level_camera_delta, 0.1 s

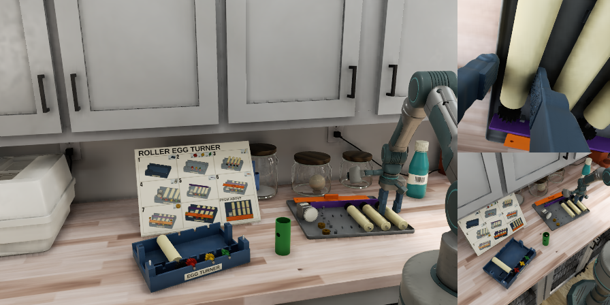R 608 618 1342, -1 99 13, -100 0 -9, 43. Base. Camera 648, -1 26 97, 100 2 0

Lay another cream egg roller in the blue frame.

R501501500500500500460 B500500500
